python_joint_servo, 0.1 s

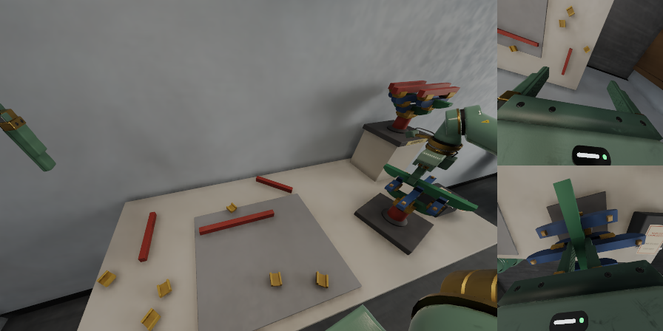R joints 116 94 -110 63 -125 107 -73, 307 -726 213, 1 -1 -100, 16 -99 1, 19. L joints 141 41 -115 90 162 -119 84, 470 249 440, 0 0 -100, 0 100 0, 110. Torso joints 354. Base. Head -23 38. Camera 140 -34 603, 73 -31 -62, -39 -92 0
right.servo_j([2.021, 1.634, -1.920, 1.108, -2.182, 1.867, -1.278])
right.gripper.move(0.019)
left.servo_j([2.454, 0.720, -2.011, 1.577, 2.835, -2.074, 1.464])
left.gripper.move(0.110)
torso.move(0.354)
base.move(0.000, 0.000, 0.000)
head.move(-0.400, 0.662)

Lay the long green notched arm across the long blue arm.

right.servo_j([2.012, 1.637, -1.930, 1.112, -2.164, 1.844, -1.265])
right.gripper.move(0.000)
left.servo_j([2.454, 0.721, -2.011, 1.578, 2.834, -2.074, 1.465])
